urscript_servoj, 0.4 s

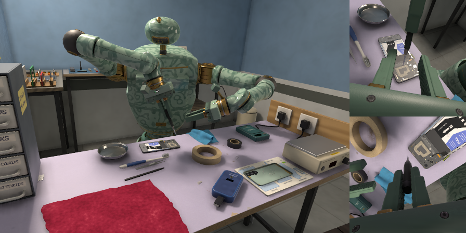R joints 138 23 -108 112 -88 61 -98, 494 17 138, 11 39 -92, -23 -89 -40, 11. L joints 105 54 -90 101 -49 68 -98, 515 99 137, -22 -88 -41, -97 25 -2, 32. Torso joints 141. Base. Camera 1282 -34 419, -94 9 -34, 8 100 5
servoj([2.4062, 0.4014, -1.8867, 1.9546, -1.5274, 1.0592, -1.7159]) # right
rq_move(229) # right
servoj([1.8304, 0.9347, -1.5715, 1.7656, -0.8524, 1.1955, -1.7148]) # left
rq_move(180) # left
set_torso([0.141])
set_base([0.000, 0.000, 0.0000])

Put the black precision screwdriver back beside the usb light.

servoj([2.4069, 0.4026, -1.8863, 1.9551, -1.5268, 1.0604, -1.7176]) # right
rq_move(255) # right
servoj([1.7898, 0.8648, -1.5769, 1.8109, -0.8651, 1.0568, -1.6282]) # left
set_base([0.000, 0.000, -0.0001])
